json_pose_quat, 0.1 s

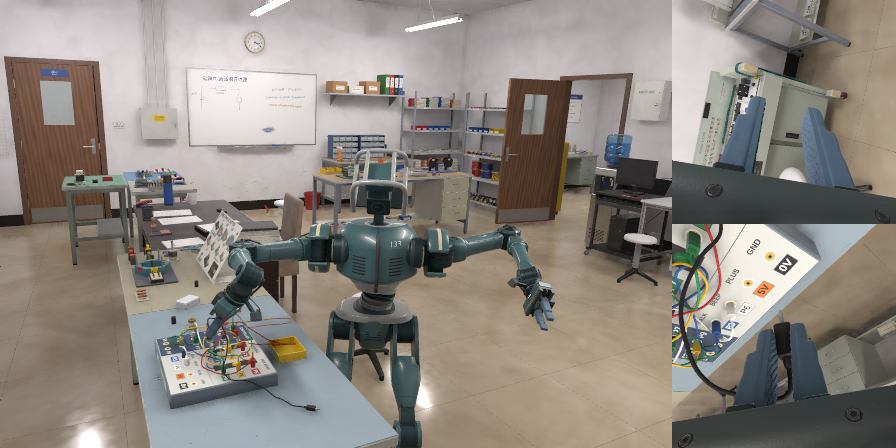R 550 -464 216, -2 -54 -84, 99 -15 7, 12. L 398 502 233, 94 0 -35, -34 -20 -92, 30. Base. Camera 1821 -38 846, -97 -6 -23, -7 100 2
{"right": {"position": [0.550, -0.464, 0.216], "rotation": [0.208, 0.735, 0.616, -0.190], "gripper": 0.012}, "left": {"position": [0.398, 0.502, 0.233], "rotation": [0.361, -0.637, 0.520, -0.440], "gripper": 0.030}, "base": [0.000, 0.000, 0.000]}

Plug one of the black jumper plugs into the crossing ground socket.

{"right": {"position": [0.545, -0.497, 0.169], "rotation": [0.205, 0.746, 0.583, -0.249], "gripper": 0.000}, "left": {"position": [0.399, 0.503, 0.233]}}
